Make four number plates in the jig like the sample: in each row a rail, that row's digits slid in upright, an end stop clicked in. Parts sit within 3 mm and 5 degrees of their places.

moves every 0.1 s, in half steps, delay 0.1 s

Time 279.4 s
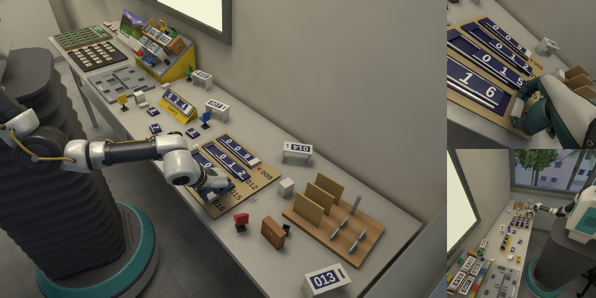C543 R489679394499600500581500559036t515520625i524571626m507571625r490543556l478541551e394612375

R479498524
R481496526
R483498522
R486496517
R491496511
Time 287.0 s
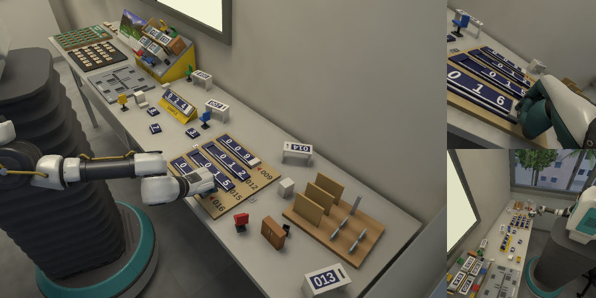C543 R484678399522594528576466556000t521543581i517546624m506543574r490540566l478539559e383613365

R496474502
R498470504i500501500
Ri500498499
R498492502i500497499
Ri500497499
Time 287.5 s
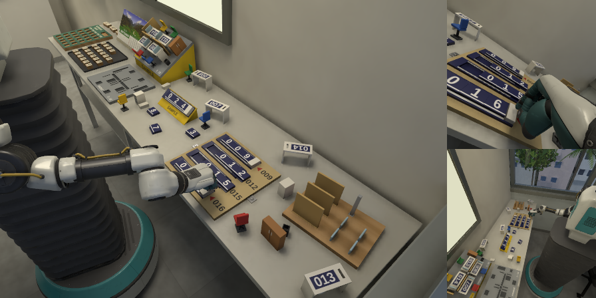C543 R484674398521594527576467556000t521544580i517549625m506543574r490540566l478539559e381613363

Ri500499500
hold
hold
R500496502
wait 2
R490504517
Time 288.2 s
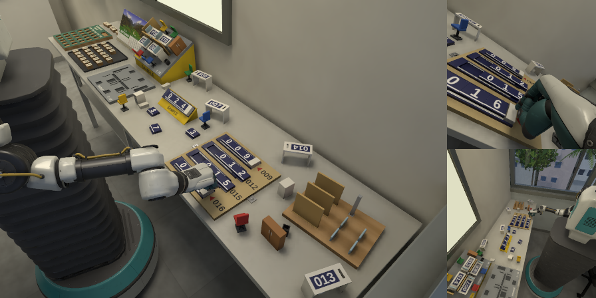C543 R484674398521594527576467556000t521544580i517548625m506543574r490540566l478539559e381613362

R482510530
R483514528
R490516517
R495514507
R500506502
